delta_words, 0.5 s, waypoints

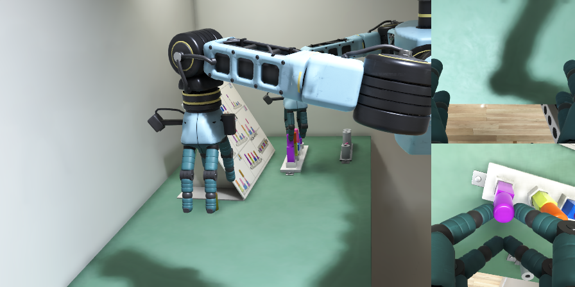R 199 474 1619, 0 100 0, -2 0 100, 14, tips 18 -14 131, 19 16 130, -19 6 128, -19 -6 127. L -36 333 867, 0 100 0, 25 0 97, 112, tips 19 66 131, 19 -66 131, -19 -66 131, -19 66 131. Base. Camera 582, -2 29 96, 100 8 0

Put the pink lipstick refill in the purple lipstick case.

R down 1 near 3 cw 11 close 14t500512496i500482493m500493496r500507496 L right 0 B500500500
